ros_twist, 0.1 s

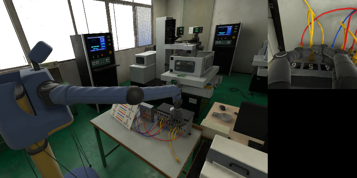R 864 -727 986, 5 1 -100, -16 99 0, 1, tips 0 -14 160, 15 5 159, -15 13 162. Base. Camera -8 -1223 1787, 58 71 -40, 75 -66 -7

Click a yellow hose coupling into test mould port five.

twist: {linear: {x: 0.025, y: 0.003, z: 0.000}, angular: {x: 0.00, y: 0.00, z: 0.00}}
gripper: {position: 0.000}
thumb: {thumb_x: 0.000, thumb_y: 0.000, thumb_z: 0.000}
index: {index_x: 0.000, index_y: 0.000, index_z: 0.000}
middle: {middle_x: 0.000, middle_y: 0.000, middle_z: 0.000}
cmd_vel: {linear: {x: -0.001, y: 0.000}, angular: {z: -0.01}}
